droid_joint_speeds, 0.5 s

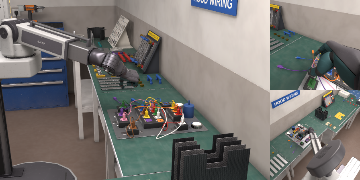R joints 36 80 93 51 -75 -51, 603 -200 138, -3 50 -86, 98 20 9, 26, tips 15 16 122, 15 78 123, 6 36 86, -9 32 78, -18 32 70. Torso joints 698. Base. Camera 383 -1828 678, 14 93 -33, 99 -15 0

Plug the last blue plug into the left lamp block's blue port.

[-0.25, -0.20, 0.110, 0.05, -0.19, 0.00, 0.84, 0.000, 0.008, -0.002, 0.000, -0.016, -0.001, 0.000, 0.000, 0.000, 0.000, 0.000, 0.000, 0.000, 0.000, 0.000, 0.000, 0.000, 0.000, 0.000]
